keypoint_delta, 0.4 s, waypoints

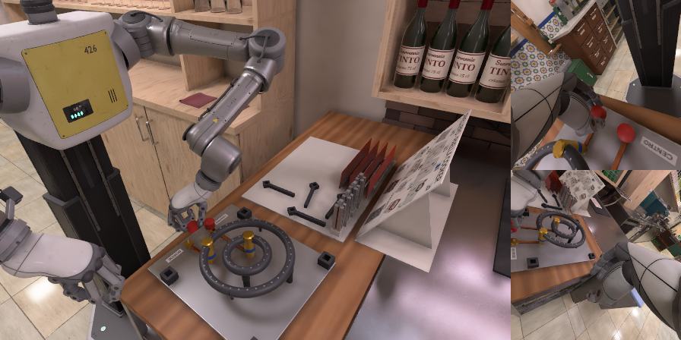R -291 456 310, 0 100 0, 100 0 3, 32, tips 15 27 134, 26 76 135, 7 75 135, -11 43 71. L -204 602 612, 0 100 1, 96 0 27, 23, tips 15 -30 134, 26 -68 135, 7 -70 135, -11 -47 60. Base. Camera 676, -3 58 82, 100 5 0

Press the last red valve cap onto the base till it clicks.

R500500500496500501505500501t500499500i500501500m500501500r500500500 L486512482484500496514499501t503479493i498510497m499510496r500501500 B500500500
